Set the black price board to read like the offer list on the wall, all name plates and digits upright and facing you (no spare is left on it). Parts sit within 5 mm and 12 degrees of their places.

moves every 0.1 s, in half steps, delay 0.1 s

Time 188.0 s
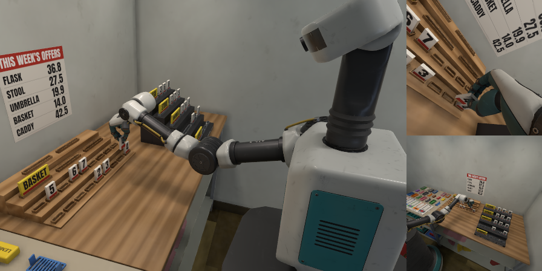C526 R430625487501595531403493524004t515537624i524556625m507556625r490540561l479540555e514602422

R599448549494498497500r500501497l500500498
R604458552494498497500
R606462552494500497500
R606460554r500501498l500501499
R605460556496500497500
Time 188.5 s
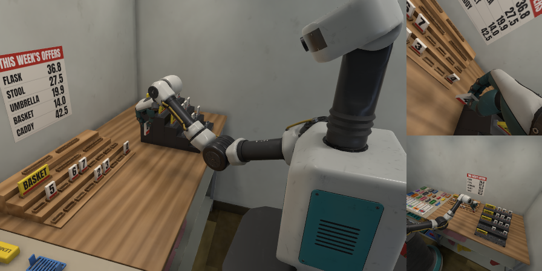C526 R454614499502596527403496523004t515537624i524556625m507556625r490541558l479540552e525607435

R604464556
R603466558498498498500r499502499l500501499
R603474560
R602480564
R601490568500500498500
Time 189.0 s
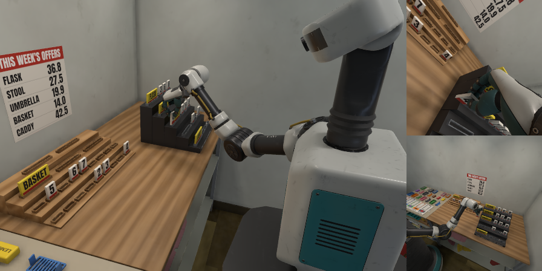C526 R476607513503597526403497522004t515537624i524556625m507556625r490543556l478542551e544606451

R599496571
R594502574502500500500
R591510580504500501500
R580518586506502503500
R570530592506502503500
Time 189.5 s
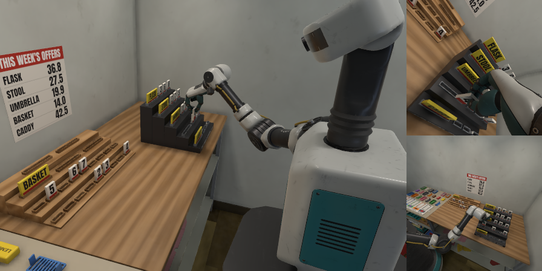C526 R502608533504596527403498522004t515537624i524556625m507556625r490543556l478542551e566600462

R556546590505502505500
R544562581507500505500
R527576560
R516576535
R506560513502502500500
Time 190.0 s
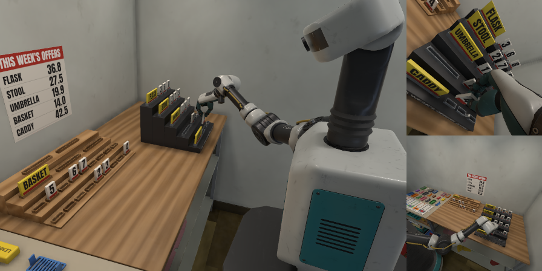C526 R513623553501595530403493523004t515537624i524556625m507556625r490543556l478542551e569595465

R502540500
R501518496
R501504494502500500500
hold
hold
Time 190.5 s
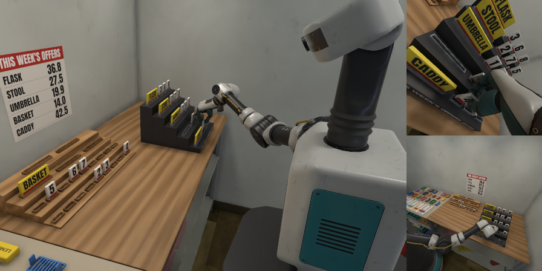C526 R513631555501595531403493523004t515537624i524556625m507556625r490543556l478542551e568597464

Rt502511496
hold
hold
R501494494
hold
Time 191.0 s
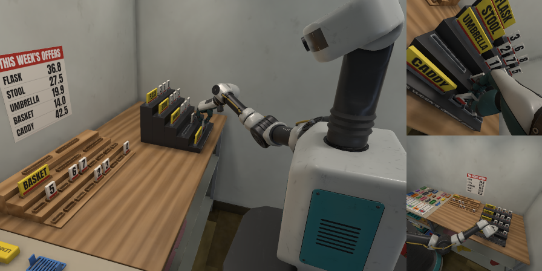C526 R513631555501595532403493523004t516537624i524556625m507555625r490543556l478542551e568597464

hold
hold
R503502496501496496500
R503508496499492494500
R501512494499492494500
R501510494
